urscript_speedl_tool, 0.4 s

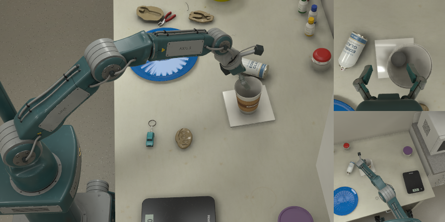R 120 1418 1143, 44 90 -3, 10 -8 -99, 70. Camera 1527, -8 81 59, 100 10 0

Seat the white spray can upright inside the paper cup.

speedl(in_tool([0.004, -0.003, -0.087, -0.03, 0.01, -0.10]), a=5)
rq_move(1)
